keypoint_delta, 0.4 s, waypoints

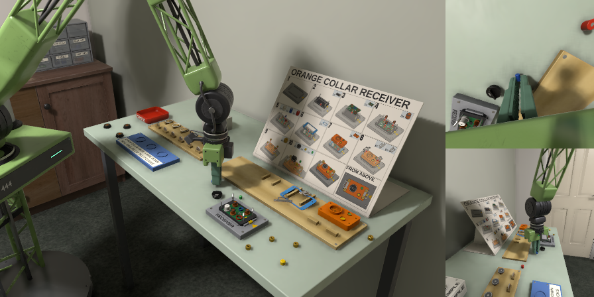R -23 586 919, 0 100 0, 19 0 98, 6. Camera 1410, -1 46 89, 100 1 0

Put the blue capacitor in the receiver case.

R500448476514501526508497514
